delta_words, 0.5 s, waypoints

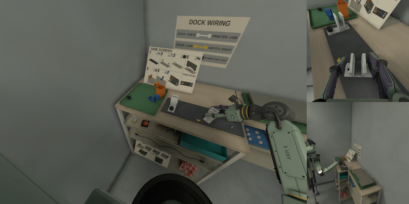R 334 438 392, -44 66 60, 80 -1 60, 59. Base. Head 23 42. Camera 1346, 0 68 74, 100 0 0

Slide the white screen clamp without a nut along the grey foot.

R right 0 close 40 B500500500
